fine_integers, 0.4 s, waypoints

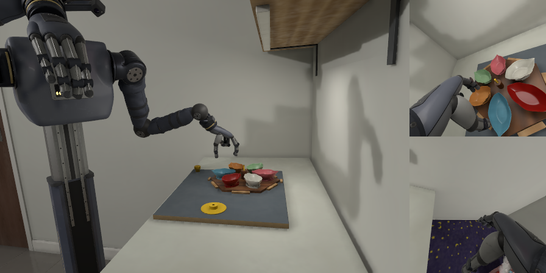R 578 -97 1257, 0 -1 -100, 100 -1 0, 96, tips 15 -12 123, 21 106 124, 4 106 125, -13 107 122, -28 104 102. L 252 563 952, 0 0 -100, -39 -92 0, 73, tips 15 -4 125, 24 -91 126, 6 -93 125, -10 -40 66, -21 -39 59. Base. Camera 1072 -217 1250, -76 62 -19, 64 77 -6
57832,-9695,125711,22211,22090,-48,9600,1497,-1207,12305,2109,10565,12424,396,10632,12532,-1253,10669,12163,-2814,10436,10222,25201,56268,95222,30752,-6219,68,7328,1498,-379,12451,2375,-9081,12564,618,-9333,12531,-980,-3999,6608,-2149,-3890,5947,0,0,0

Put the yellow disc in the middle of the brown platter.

57890,-9743,125680,22218,22104,-55,9600,1492,-1200,12307,2113,10562,12425,393,10631,12533,-1256,10666,12164,-2816,10434,10224,33810,44926,94573,30755,-6233,62,5320,1496,-1380,12452,2375,-7943,12560,666,-8267,12534,-985,-3991,6611,-2154,-3902,5956,9,1,-1
